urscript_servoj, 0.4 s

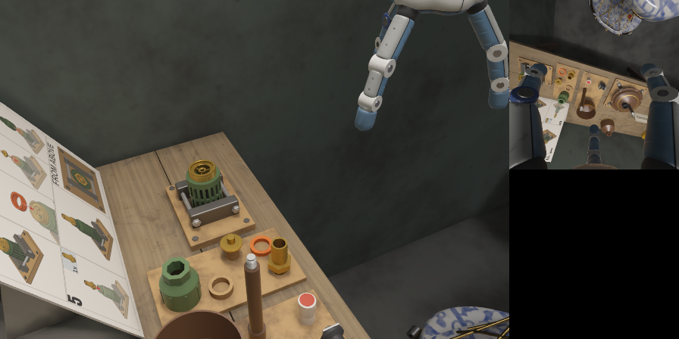R joints 5 4 2 94 0 82 -93, 445 -23 347, 0 0 -100, 0 100 0, 142, tips 0 -82 147, 71 41 147, -71 41 147. Torso joints 475. Base. Camera 684 354 580, -13 -77 -63, -98 20 -5
servoj([0.0926, 0.0719, 0.0351, 1.6435, -0.0026, 1.4263, -1.6279])
rq_move(0)
set_thumb([0.000, -0.082, 0.147])
set_index([0.071, 0.041, 0.147])
set_middle([-0.071, 0.041, 0.147])
set_torso([0.475])
set_base([0.000, 0.000, 0.0000])

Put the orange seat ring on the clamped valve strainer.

servoj([0.0934, 0.0783, 0.0344, 1.6388, -0.0022, 1.4262, -1.6294])
set_base([0.009, -0.003, 0.0000])
